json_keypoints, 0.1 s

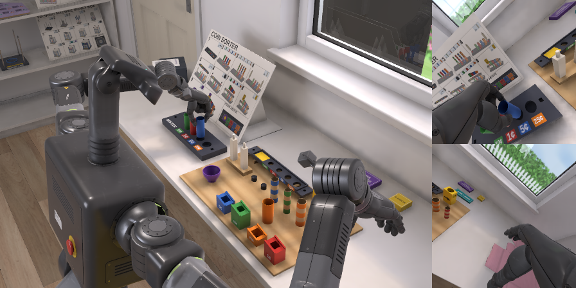R 418 -395 274, 0 0 -100, 100 0 0, 96, tips 15 -12 123, 21 106 124, 4 106 125, -13 107 122, -28 104 102. L 521 435 96, 0 0 -100, -100 0 0, 13, tips 15 -28 124, 15 -68 125, 7 -45 65, -10 -42 58, -21 -41 52. Base. Camera -201 -881 985, 43 72 -55, 85 -53 -3
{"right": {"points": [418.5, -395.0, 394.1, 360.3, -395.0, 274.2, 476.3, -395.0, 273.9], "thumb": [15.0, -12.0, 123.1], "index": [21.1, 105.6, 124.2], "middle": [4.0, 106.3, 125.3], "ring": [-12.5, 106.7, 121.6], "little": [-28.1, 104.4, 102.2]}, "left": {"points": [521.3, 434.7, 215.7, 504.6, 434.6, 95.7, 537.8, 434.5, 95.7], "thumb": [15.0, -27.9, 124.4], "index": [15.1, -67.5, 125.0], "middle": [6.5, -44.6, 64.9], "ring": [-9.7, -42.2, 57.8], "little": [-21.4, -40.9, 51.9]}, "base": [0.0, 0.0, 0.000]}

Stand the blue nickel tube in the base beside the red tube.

{"right": {"points": [418.5, -395.1, 394.0, 360.2, -395.0, 274.2, 476.2, -395.1, 273.9]}, "left": {"points": [518.9, 435.9, 210.7, 509.4, 435.7, 90.6, 529.4, 435.7, 90.7], "thumb": [15.3, -33.6, 123.1], "index": [15.8, -61.8, 123.9], "middle": [6.5, -44.7, 65.0], "ring": [-9.8, -42.1, 58.0], "little": [-21.1, -41.3, 51.4]}, "base": [0.1, -0.1, 0.000]}
